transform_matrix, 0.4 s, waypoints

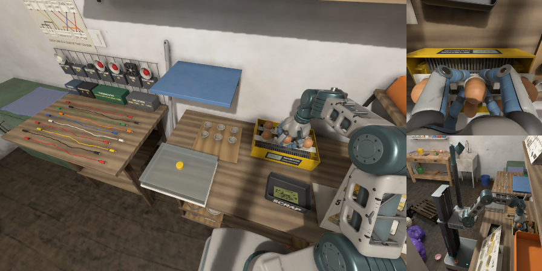R 603 -40 963, 11 0 -99, 70 71 8, 37, tips 0 -26 156, 28 0 156, 0 31 157, -29 0 156. Base. Head 18 48. Camera 16 187 1548, 63 21 -74, 31 -95 0
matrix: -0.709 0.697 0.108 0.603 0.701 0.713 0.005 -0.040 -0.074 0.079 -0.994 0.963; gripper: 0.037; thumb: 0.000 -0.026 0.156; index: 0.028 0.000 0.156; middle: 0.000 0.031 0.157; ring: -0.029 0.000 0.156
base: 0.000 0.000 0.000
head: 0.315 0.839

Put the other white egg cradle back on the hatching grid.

matrix: -0.708 0.696 0.121 0.611 0.701 0.713 0.002 -0.051 -0.085 0.086 -0.993 0.962; gripper: 0.023; thumb: 0.000 -0.015 0.151; index: 0.009 -0.003 0.147; middle: 0.000 0.009 0.147; ring: -0.009 -0.003 0.147
head: 0.312 0.838
